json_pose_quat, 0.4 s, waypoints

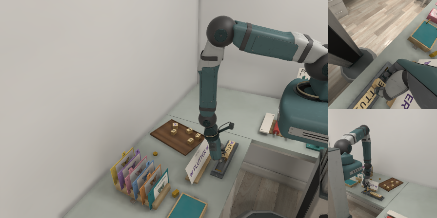R 336 46 68, -19 -65 -73, -15 76 -64, 7, tips 15 33 124, 16 63 125, 7 45 62. Camera 146 840 847, 45 -71 -54, -86 -50 -6
{"arm": {"position": [0.336, 0.046, 0.068], "rotation": [0.114, 0.036, -0.931, 0.346], "gripper": 0.007, "thumb": [0.015, 0.033, 0.124], "index": [0.016, 0.063, 0.125], "middle": [0.007, 0.045, 0.062]}}

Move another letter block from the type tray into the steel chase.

{"arm": {"position": [0.337, 0.046, 0.053], "rotation": [0.114, 0.036, -0.930, 0.346], "gripper": 0.000, "thumb": [0.016, 0.042, 0.121], "index": [0.017, 0.053, 0.122]}}
